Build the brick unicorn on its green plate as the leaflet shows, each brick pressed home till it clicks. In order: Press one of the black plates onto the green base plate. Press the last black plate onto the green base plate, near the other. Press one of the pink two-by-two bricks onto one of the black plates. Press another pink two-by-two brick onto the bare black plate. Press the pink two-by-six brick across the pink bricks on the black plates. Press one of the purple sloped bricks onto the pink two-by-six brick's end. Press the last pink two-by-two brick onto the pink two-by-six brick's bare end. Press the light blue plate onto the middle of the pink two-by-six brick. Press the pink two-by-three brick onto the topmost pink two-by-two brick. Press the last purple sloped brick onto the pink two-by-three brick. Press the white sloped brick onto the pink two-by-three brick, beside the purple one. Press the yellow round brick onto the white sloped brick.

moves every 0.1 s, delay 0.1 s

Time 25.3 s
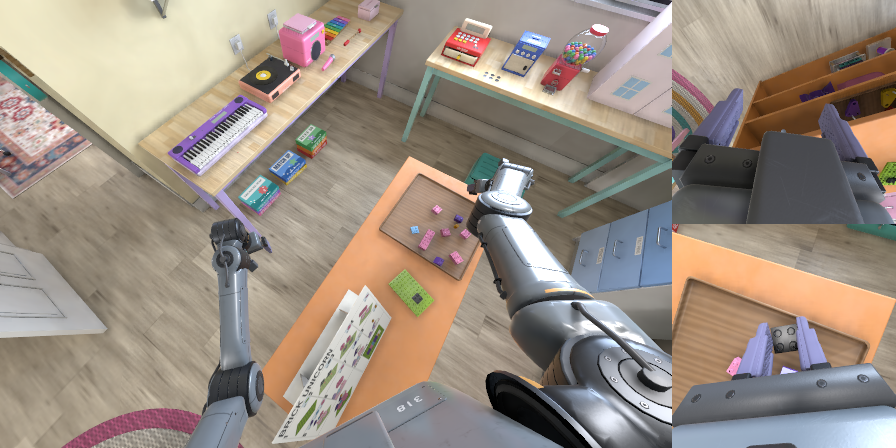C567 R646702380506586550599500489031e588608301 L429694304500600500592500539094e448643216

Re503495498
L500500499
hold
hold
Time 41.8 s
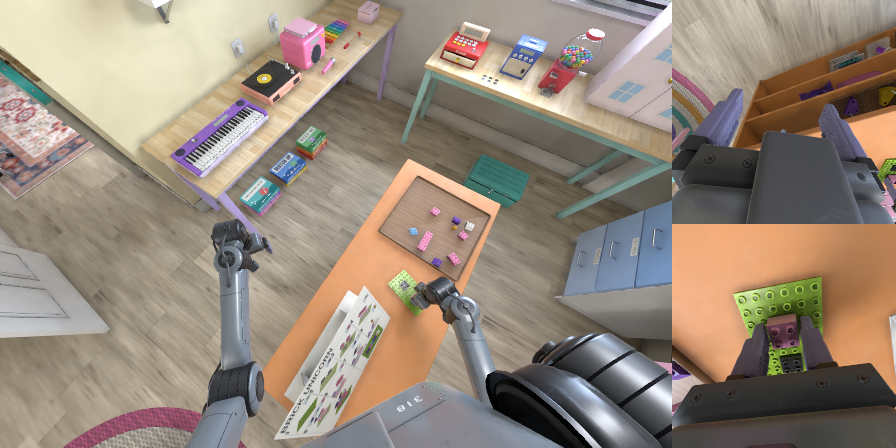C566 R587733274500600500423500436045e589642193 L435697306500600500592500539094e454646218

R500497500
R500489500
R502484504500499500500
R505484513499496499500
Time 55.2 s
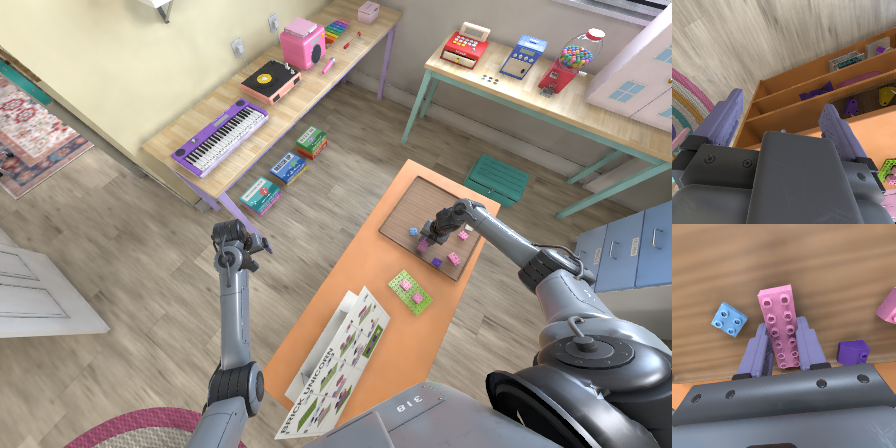C566 R604732332500600500585500447031e626622274 L435697306500600500592500539094e454646218

R485483465500476500500
R481488455500470500500
R479491452500468500500e521486484
R479493451500467500500
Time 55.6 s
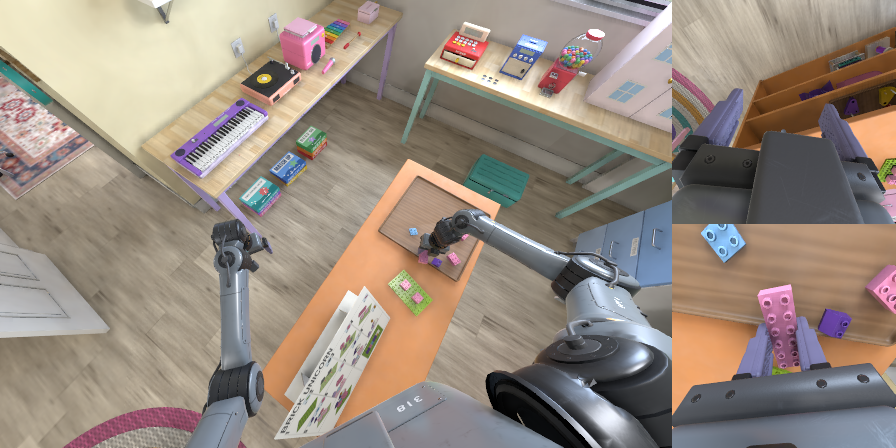C566 R596726314501600500599499487031e637615267 L435697306500600500592500539094e454646218

R478494451499467501500
R478496451499467501500
R479498452500468500500
R481500457500470500500
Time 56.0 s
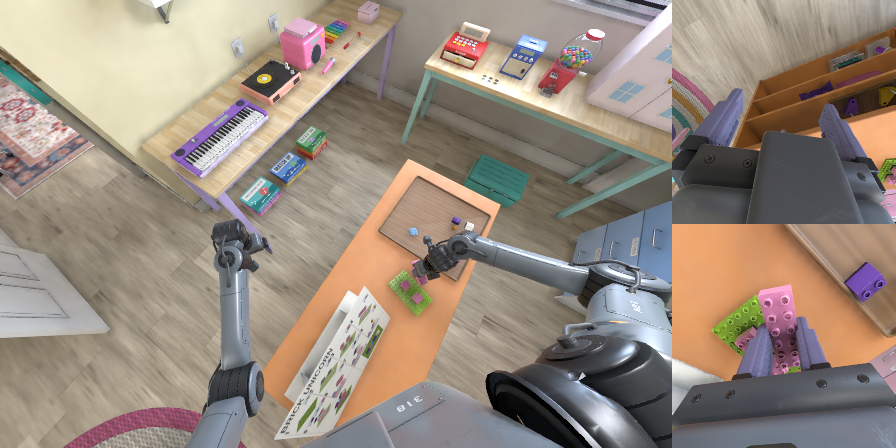C566 R586724292500600500593500537031e642610263 L435697306500600500592500539094e454646218

R485502464500472500500
R490506477500481500500
R495508488500491500500
R498506495499496501500
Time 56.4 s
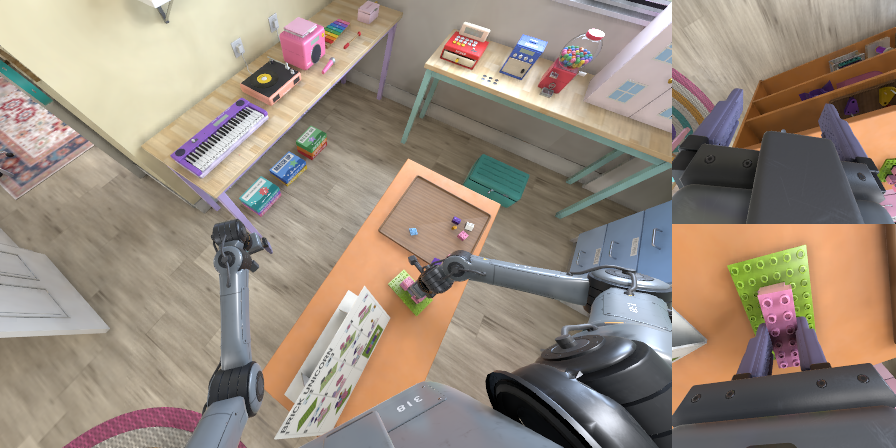C566 R582726280500600500578500563031e641612261 L435697306500600500592500539094e454646218

hold
R500500500500500500500
hold
hold
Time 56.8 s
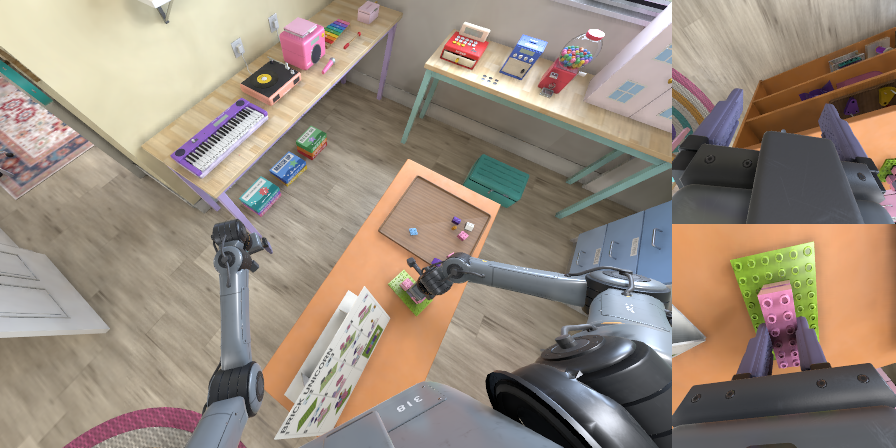C566 R581727280500600500577500563031e641612261 L435697306500600500592500539094e454646218

R500501500
R500502500
R500502500
R500503500
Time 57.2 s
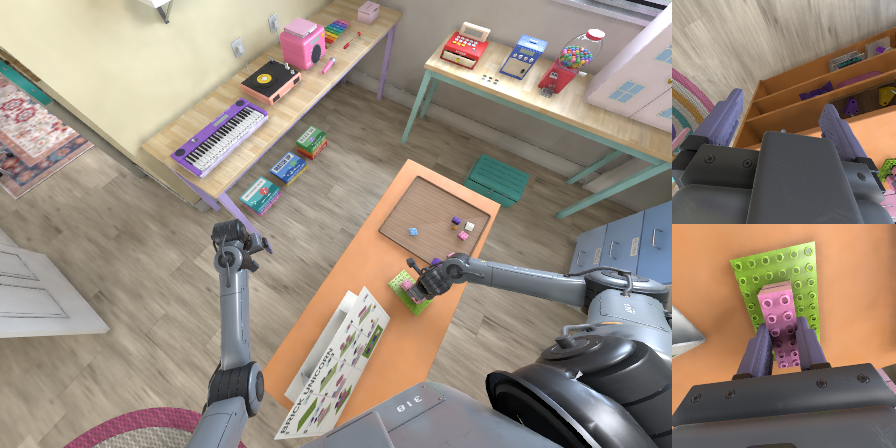C566 R581727280500600500577500563031e641612261 L435697306500600500592500539094e454646218

R500506500
R500509500
R500509500
hold
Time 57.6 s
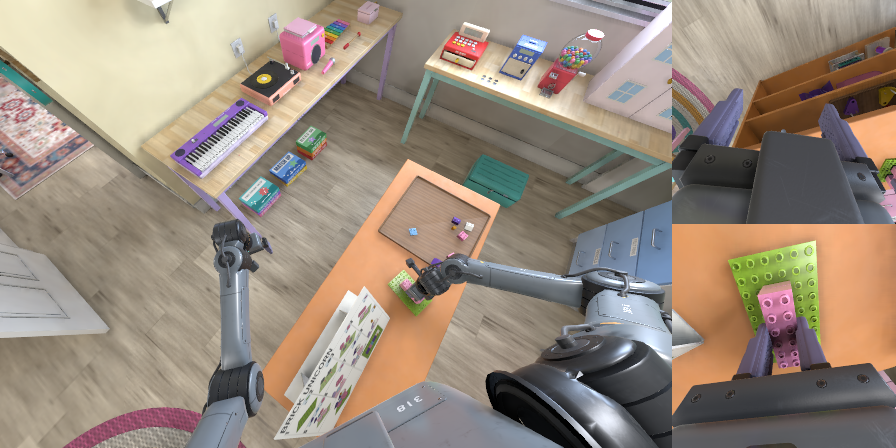C566 R581729280500600500577500564031e641613261 L435697306500600500592500539094e454646218

R500504500
R500502500
R500501500
hold
hold
hold
R500500500
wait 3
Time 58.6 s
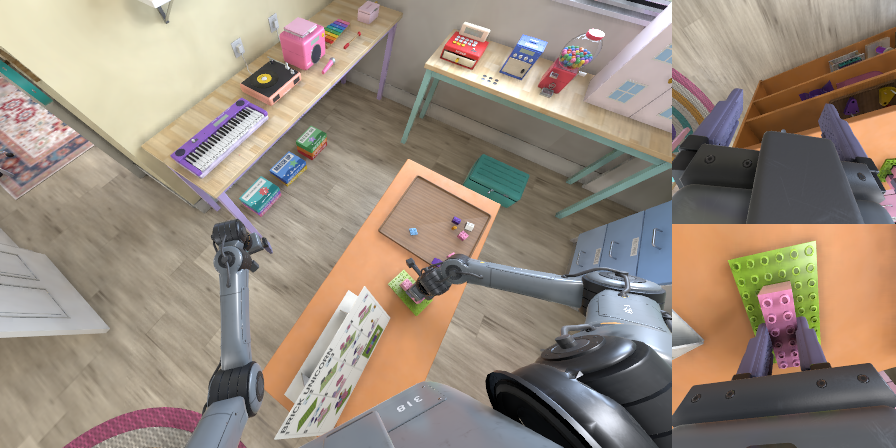C566 R581729280500600500577500563031e641613261 L435697306500600500592500539094e454646218

R500500500500500500514
hold
hold
hold
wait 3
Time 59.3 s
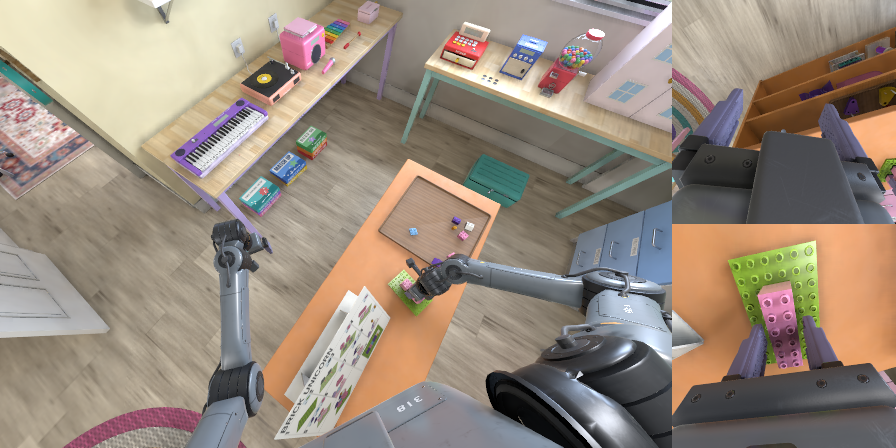C566 R581729280500600500577500563045e641613261 L435697306500600500592500539094e454646218

R500493500
R501485500
R504484503500504500500
R507488506500509500500
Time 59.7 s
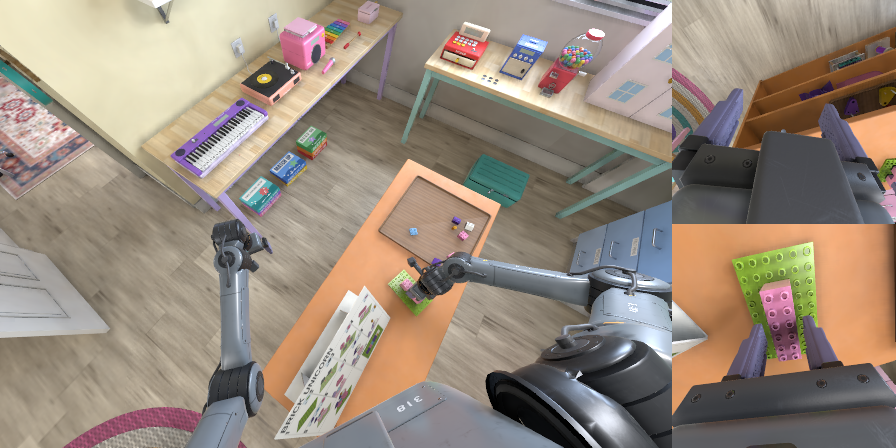C566 R582724281500600500579500562045e643610262 L435697306500600500592500539094e454646218

R510493509500517500500
R512497511500526500500
R514499513500534500500
R515500513500539500500
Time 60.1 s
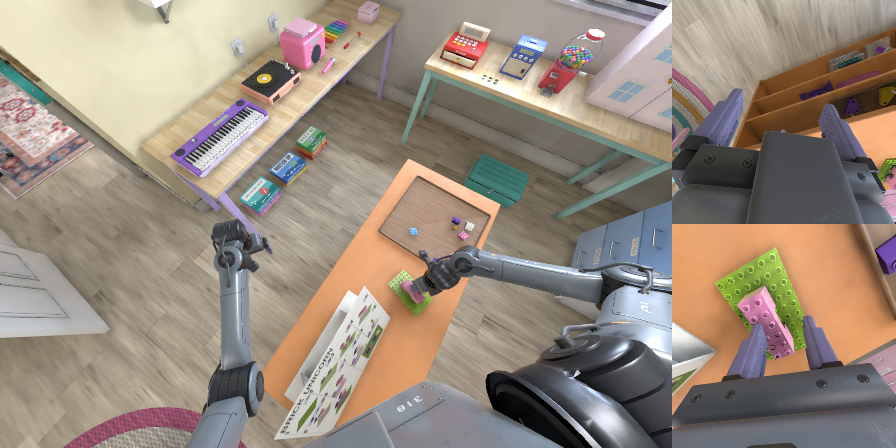C566 R587722285500600500596500528045e644607262 L435697306500600500592500539094e454646218

R516501514500542500500
R516501514500543500500
R516502514499543500500
R517503515499543500500
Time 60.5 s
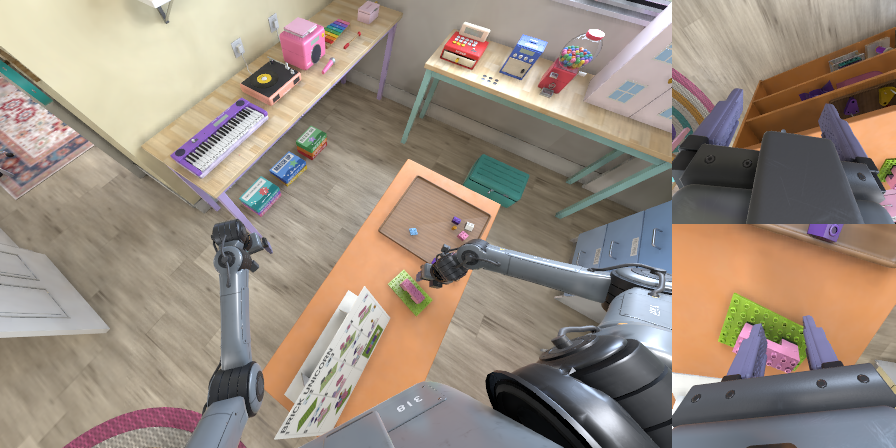C566 R594722292500600500593500464045e646606261 L435697306500600500592500539094e454646218

R516503515500543500500
R516502515500543499500
R516502514500543499500e499507492
R516503515500543500500
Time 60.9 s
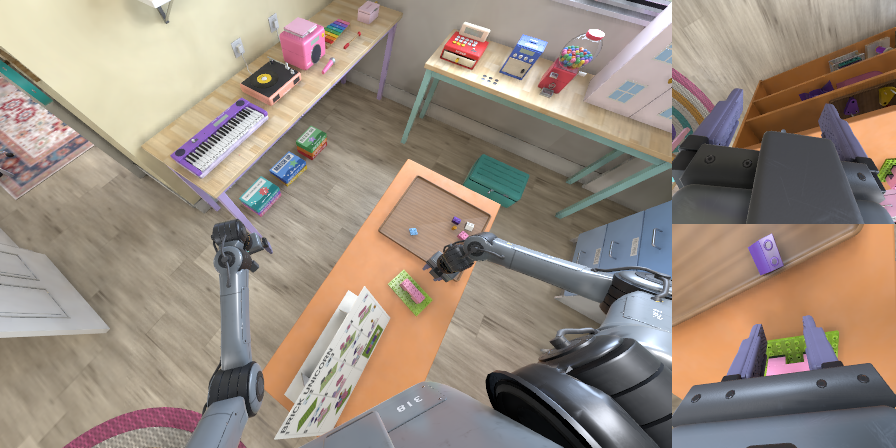C566 R602723298500600500551500414045e645607258 L435697306500600500592500539094e454646218

R516504513500543500500
R515503514500543500500
R514503512500543500500
R513503510500542499500
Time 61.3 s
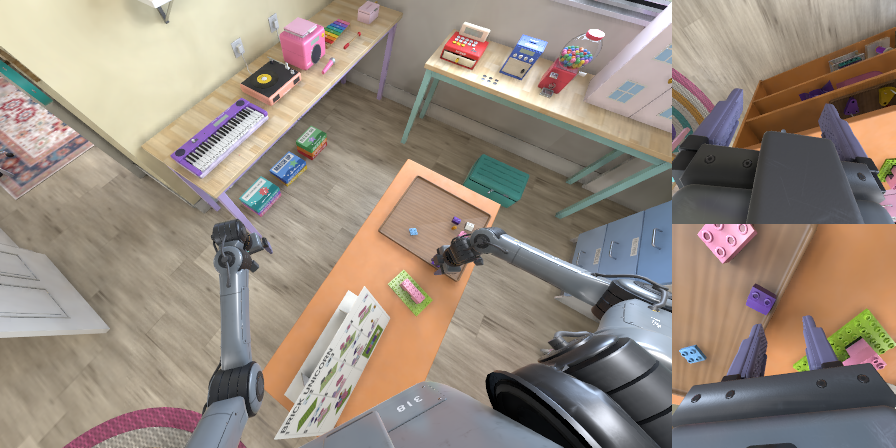C566 R608725304499600500487500401045e644611255 L435697306500600500592500539094e454646218

R511503509500538499500
R509502509500532500500
R509503508500523500500
R508504507500514500500
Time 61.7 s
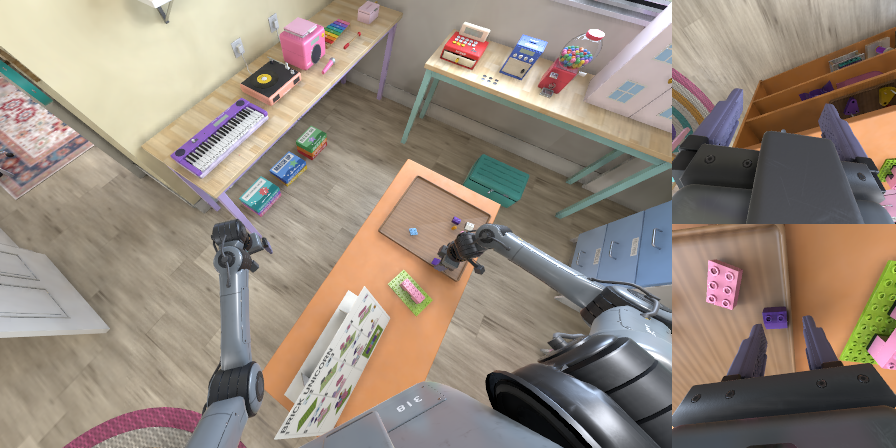C566 R613726308500600500442499419045e642615253 L435697306500600500592500539094e454646218

R504503505501507500500
hold
hold
hold
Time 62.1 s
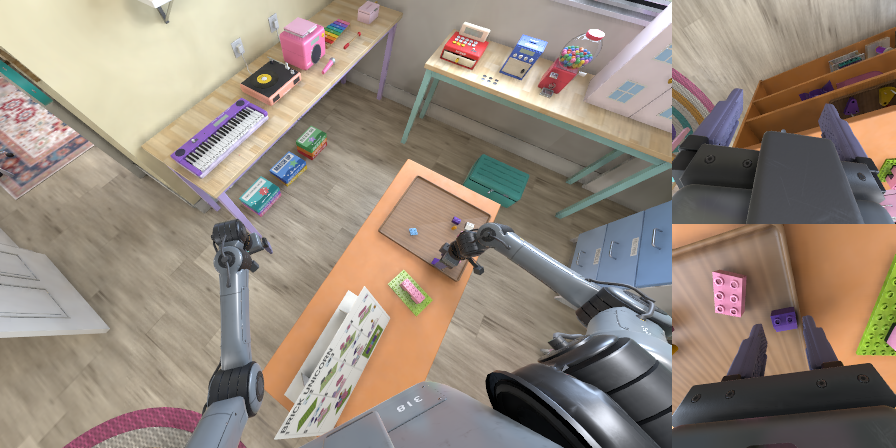C566 R614727309500600500437500423045e642616253 L435697306500600500592500539094e454646218

R500506500
R500512500
R500514499
R500513500
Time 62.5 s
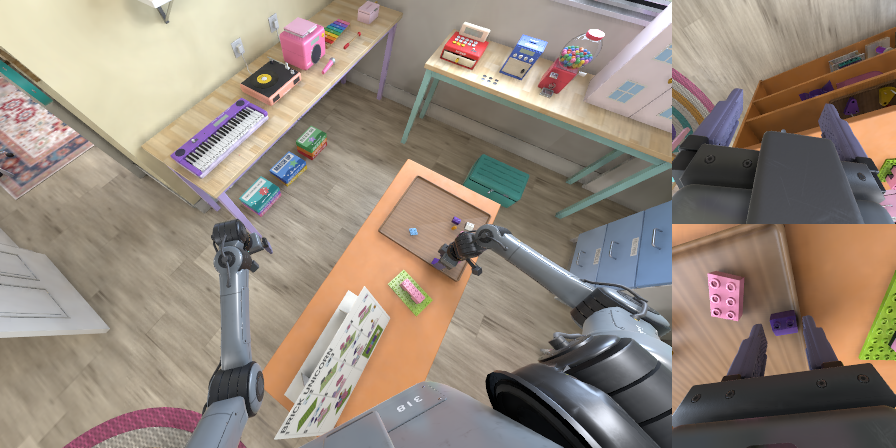C566 R614731309500600500437500422045e640618253 L435697306500600500592500539094e454646218

R500510501
R500506500
hold
hold
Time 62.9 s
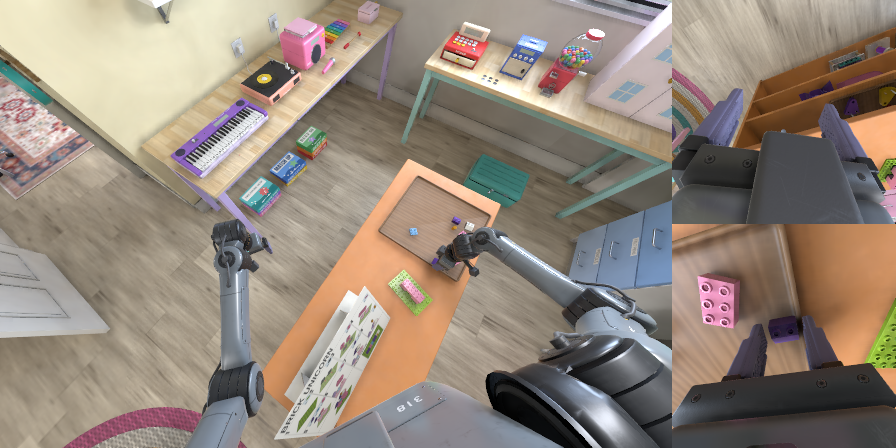C566 R614734309500600500437500422045e638620253 L435697306500600500592500539094e454646218

R500500500
hold
R500500500499500500460
R500500500499500500460
R500500500500500500460
hold
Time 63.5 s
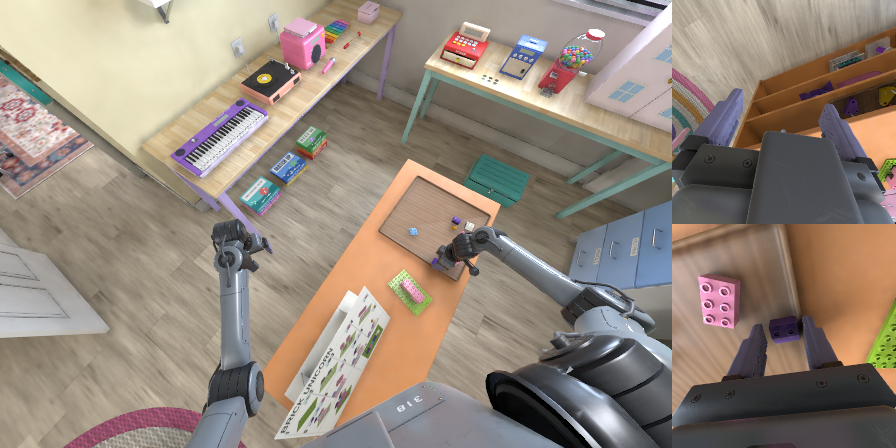C566 R614734309500600500437500422045e638620254 L435697306500600500592500539094e454646218

R500500500
R500500501500500500465
hold
hold
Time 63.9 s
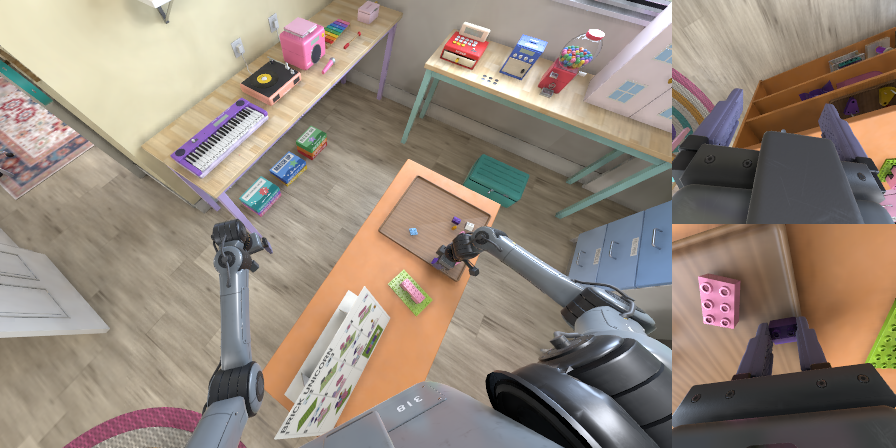C566 R614734309500600500437500422031e638620254 L435697306500600500592500539094e454646218

R500499500
R500492499500498500500
R500484499500495500500
R499480497500489500500
R496479495500481500500
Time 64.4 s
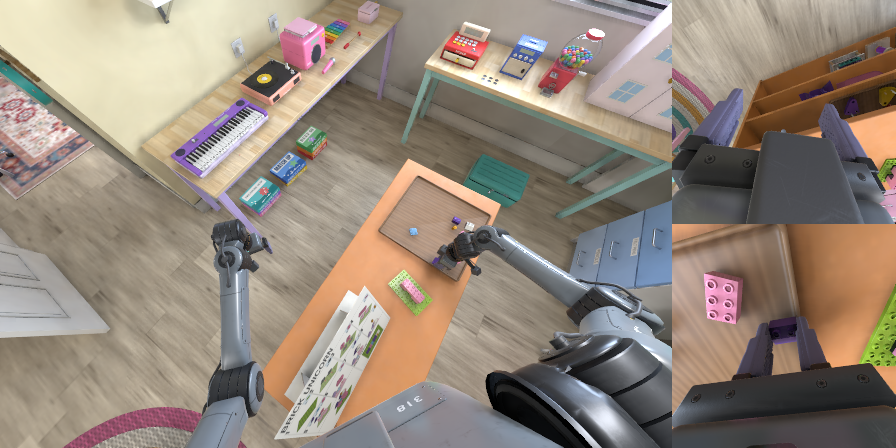C566 R614729309500600500442500419031e642616254 L435697306500600500592500539094e454646218

R494479493500471500500
R493481490500464500500
R491484487500461500500
R490487485500459500500
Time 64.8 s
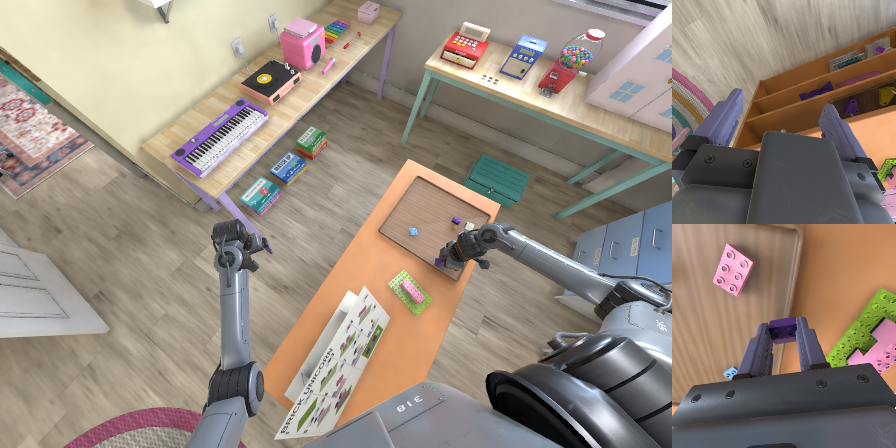C566 R611721305500600500485500401031e647606256 L435697306500600500592500539094e454646218

R488490483499458500500
R487492481499458500500
R486495480500459501500
R486497479500459501500
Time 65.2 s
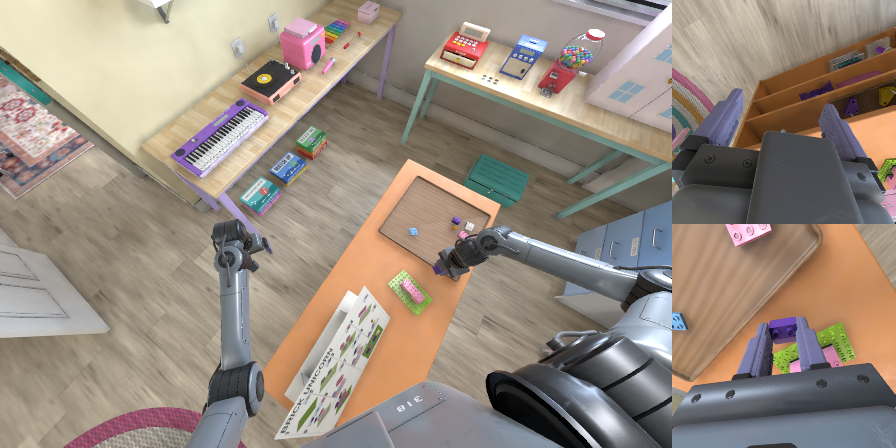C566 R606716297500600500547500412031e649598259 L435697306500600500592500539094e454646218

R485499479500458500500
R485500480500458500500
R485500480500459500500
R486500480500458500500
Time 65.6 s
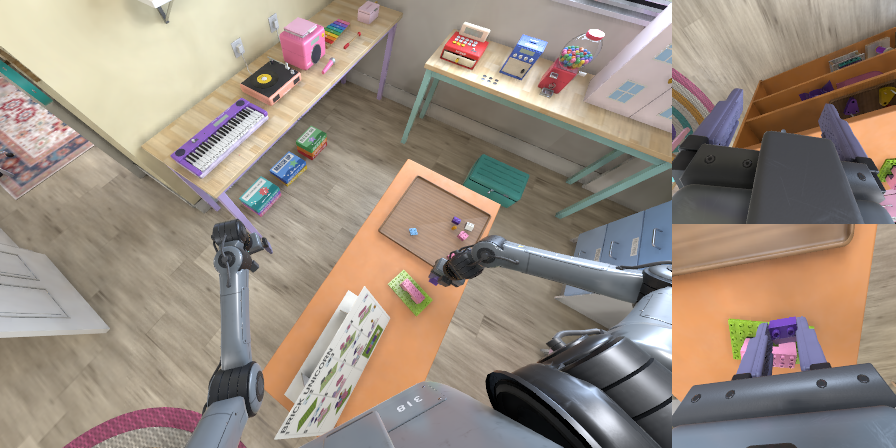C566 R599716288500600500591500458031e650597260 L435697306500600500592500539094e454646218

R486502479500458500500
R486502480500458501500
R487502482500459501500
R489503484500462500500
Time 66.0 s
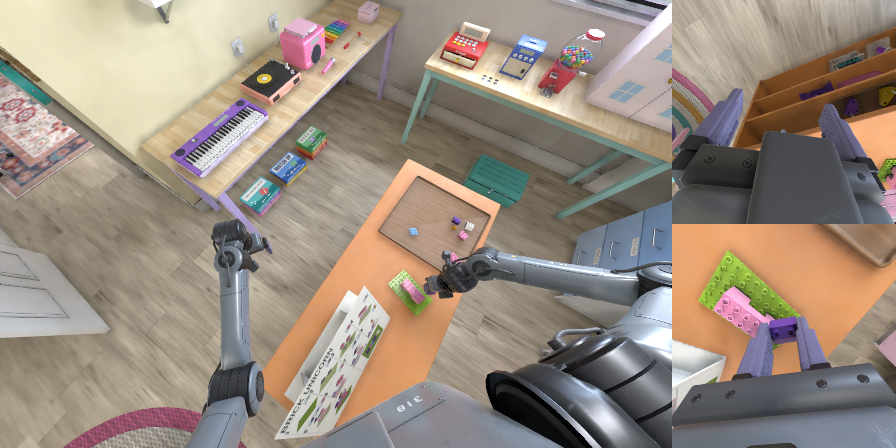C566 R593716279500600500598500521031e649598260 L435697306500600500592500539094e454646218

R490505485500469500500
R491506487500476500500e498510494
R493507491500485500500
R496508494500493500500
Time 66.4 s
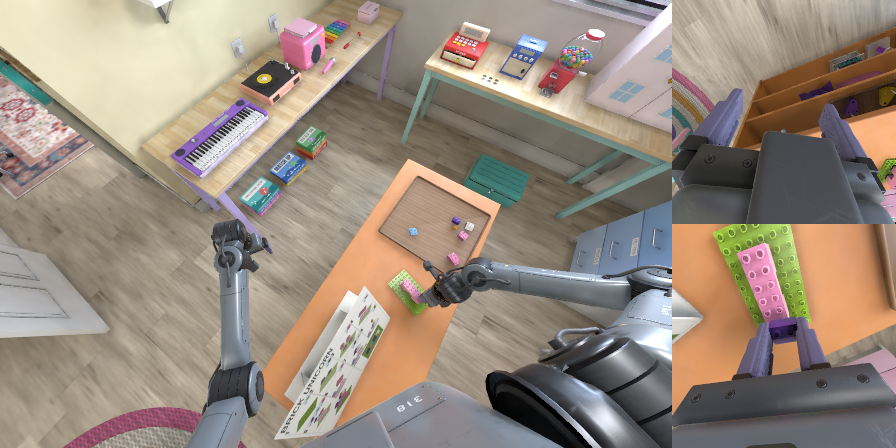C566 R589719273500600500580500560031e648602258 L435697306500600500592500539094e454646218

hold
R500501500
R501500501500500500500
R500500500
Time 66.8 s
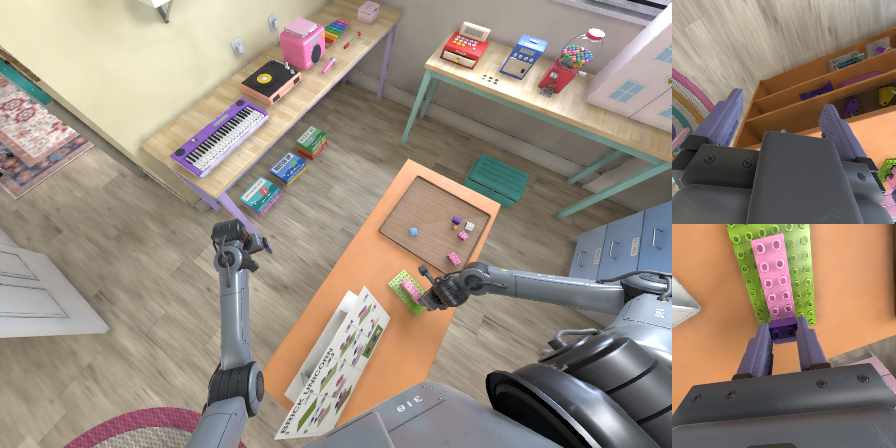C566 R588720272500600500578500563031e648603258 L435696306500600500592500539094e454646218

R500500500
R500501500
R500503500
R500503500
R500504500
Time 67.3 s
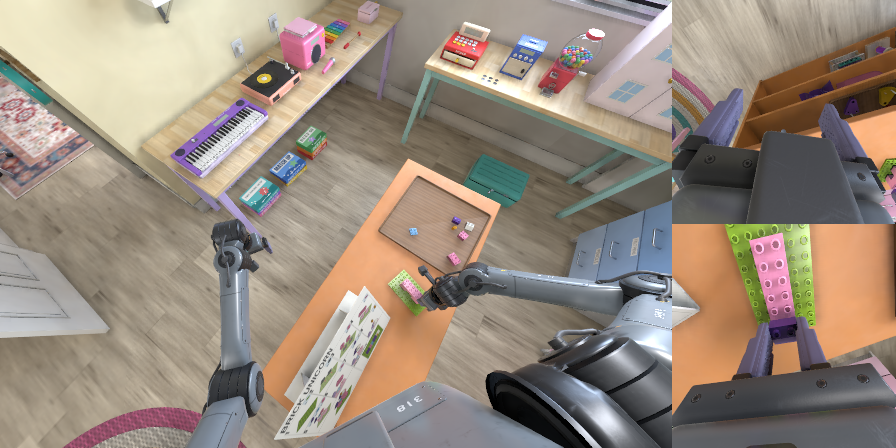C566 R588721272500600500578500563031e648604258 L435696306500600500592500539094e454646218

R500506500
R500509500
R500510500
hold
R500508500
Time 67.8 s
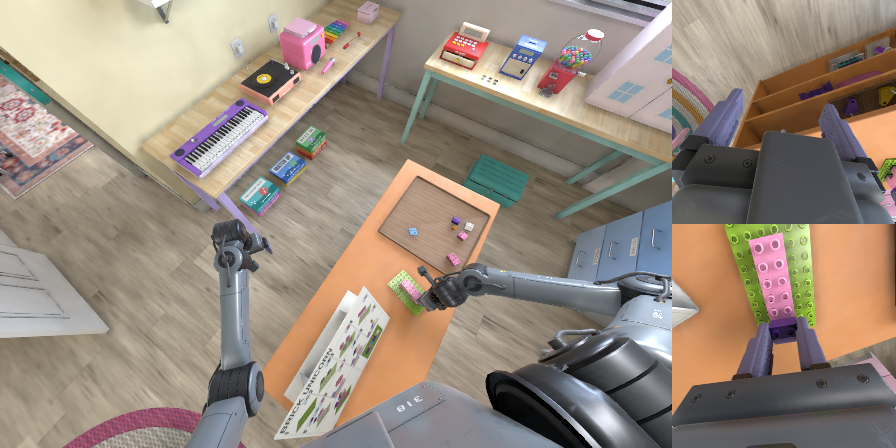C566 R588722272500600500578500563031e647604257 L435697306500600500592500539094e454646218

R500506500
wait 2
R500502500
R500499500
R499498500
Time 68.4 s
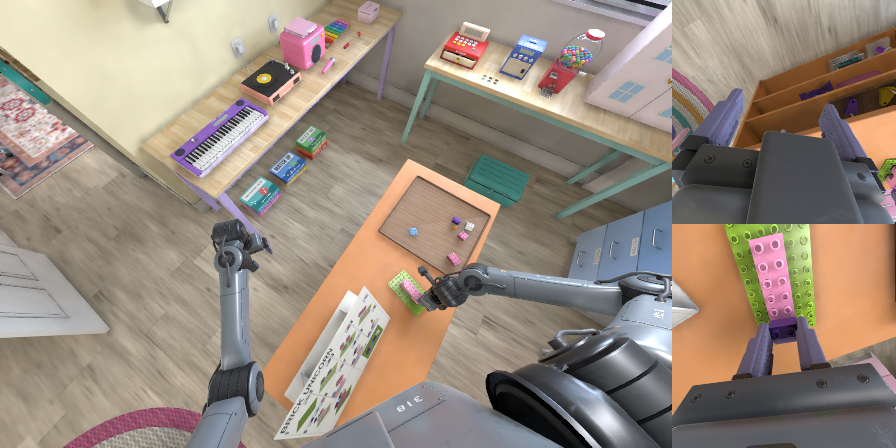C566 R588721272500600500578500563031e648604258 L435697306500600500592500539094e454646218

R499498501
R499501501
R500504500
R500508499
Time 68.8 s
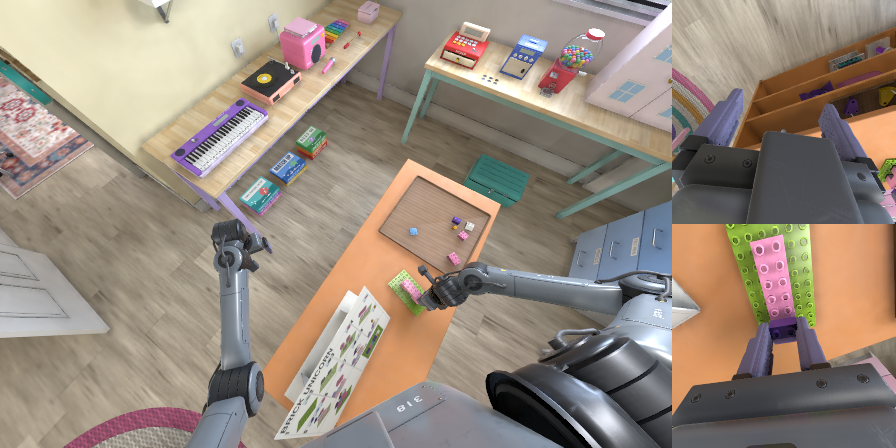C566 R588721272500600500578500563031e647604257 L435696306500600500592500539094e454646218

R500509500
R500507500
hold
R500504500
R500502500
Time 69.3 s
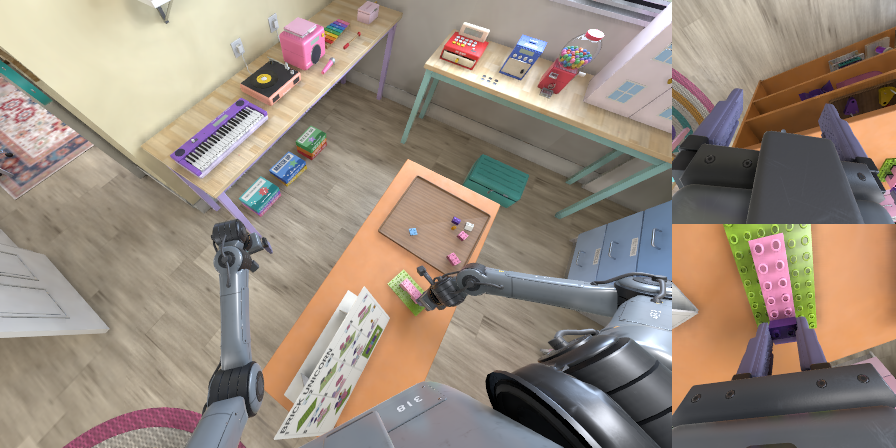C566 R588723272500600500578500563031e647605257 L435697306500600500592500539094e454646218

hold
hold
hold
R500500500
hold
hold
R500500500
R500500500500500500514
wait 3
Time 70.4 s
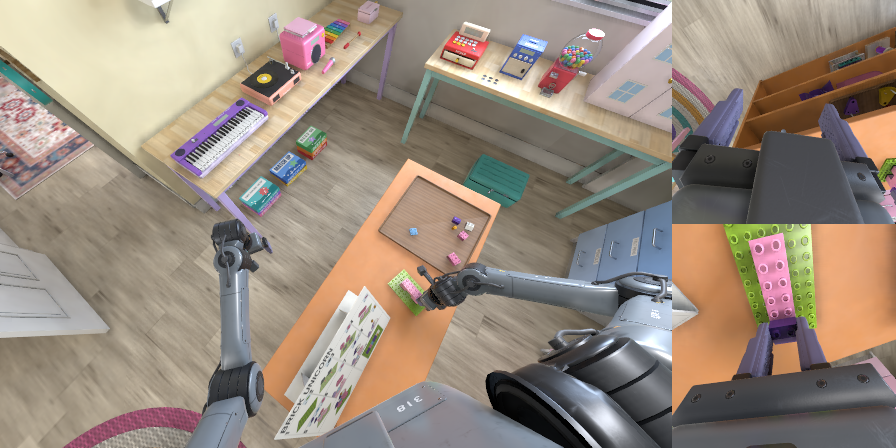C566 R588723272500600500578500563031e647605257 L435696306500600500592500539094e454646218

hold
hold
hold
R501494500
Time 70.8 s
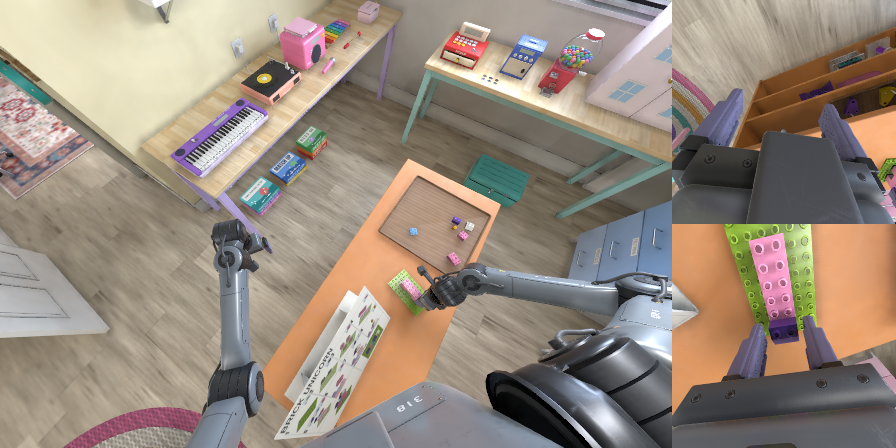C566 R588723272500600500578500563045e647605257 L435696306500600500592500539094e454646218

R502487501
R508486509500504500500
R515490518500508500500
R524495528500514500500
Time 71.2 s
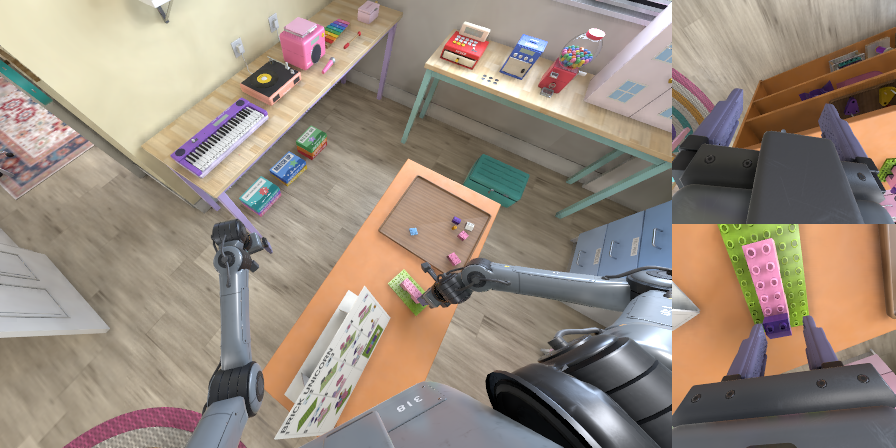C566 R592717276500600500581500558045e649599260 L435696306500600500592500539094e454646218

R531500535500521500500
R534503539500525500500
R535505540500527500500
R535505540500527500500
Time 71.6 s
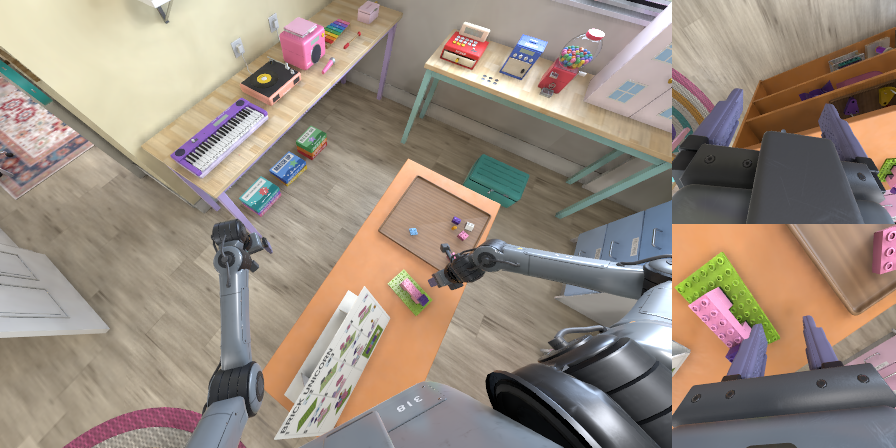C566 R606718293500600500597500525045e650594263 L435696306500600500592500539094e454646218

R535506539500527500500
R534506540500527500500
R534506539500527500500
R535506540500527499500
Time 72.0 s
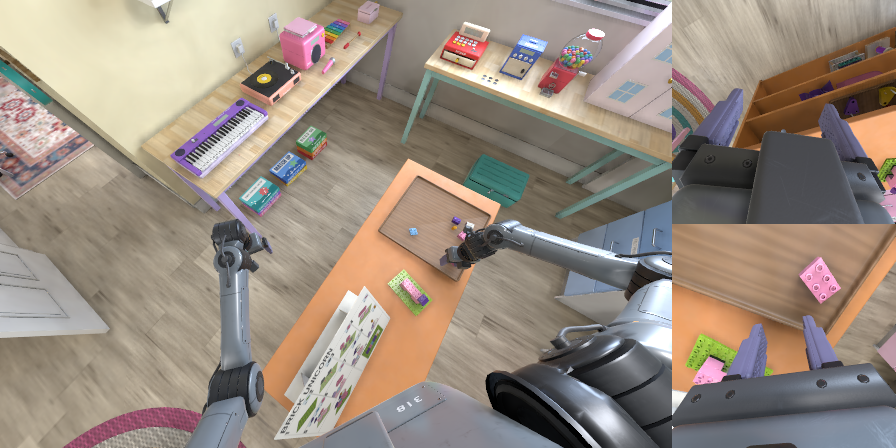C566 R622721310499600500599501484045e648598264 L435696306500600500592500539094e454646218

R535506540500527499500
R534506540500527500500
R535507539500527499500
R533507536500525499500
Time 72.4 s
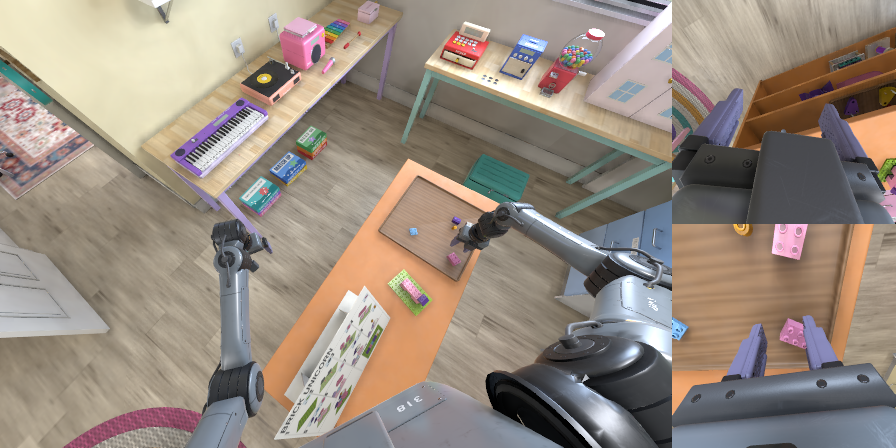C566 R637724328499600499583500445045e639609270 L435696306500600500592500539094e454646218

R528507531501522499500
R522506524501516499500
R517506517500510499500
R510504510500506499500
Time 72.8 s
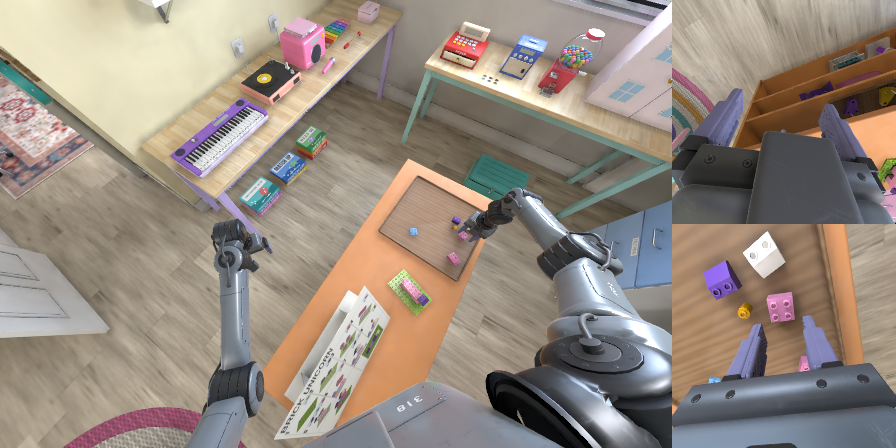C566 R647726339499600500566501425045e625614283 L435696306500600500592500539094e454646218

R504501504
hold
hold
R501503500
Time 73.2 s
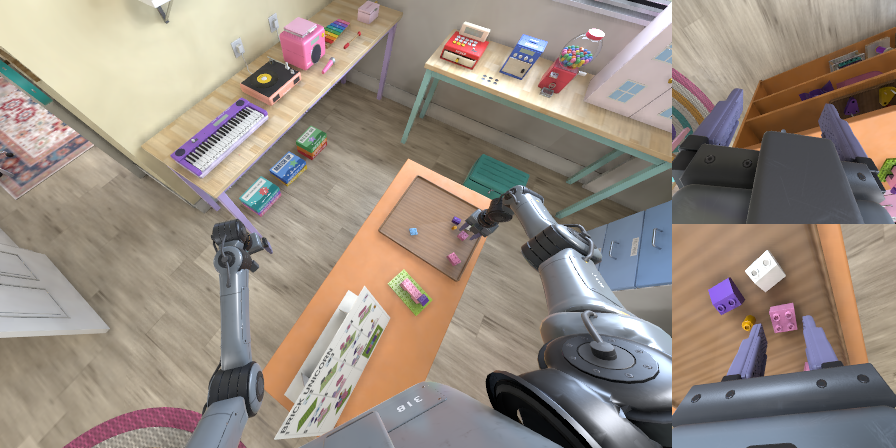C566 R647727340500600500565500424045e623614285 L435696306500600500592500539094e454646218

R501505500
R499507500
R497509499
R498508499e480501513
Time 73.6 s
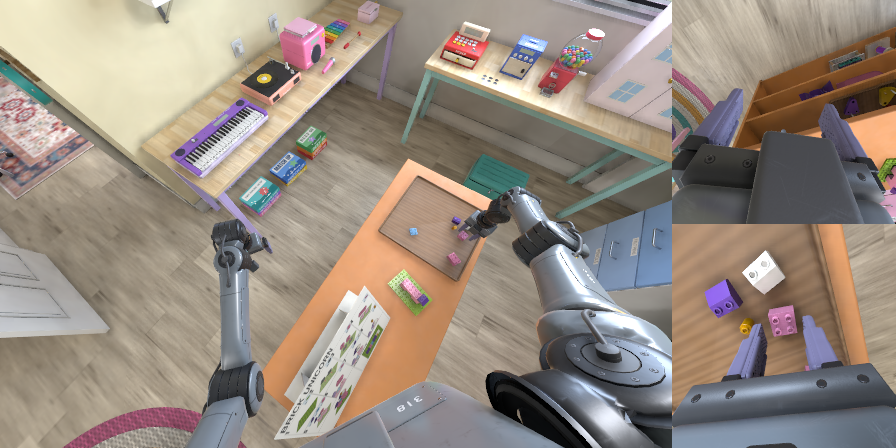C566 R647730340500600500565500424045e617616289 L435696306500600500592500539094e454646218

R503504502e488500508
R502506502e498502499
R503511498e501505493
R500511499e478512500
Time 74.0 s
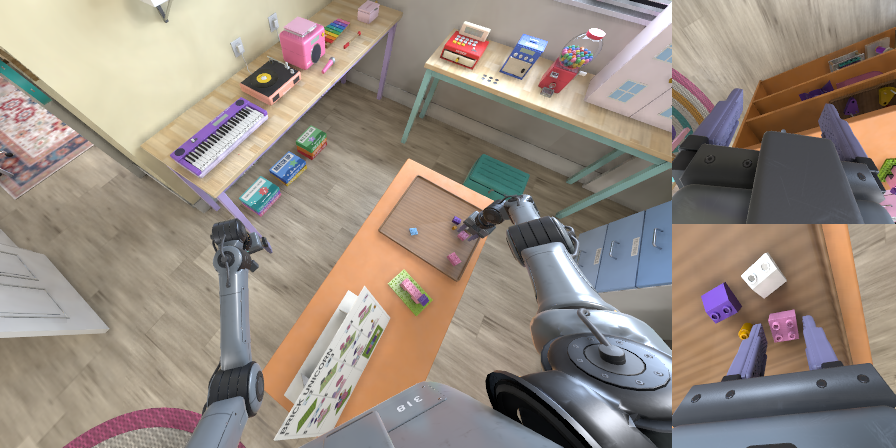C566 R648732340500600500565500424045e615616290 L435696306500600500592500539094e454645218

R499508501e479510503
R493506495e485509502
R487510476e491509498
Re495507497
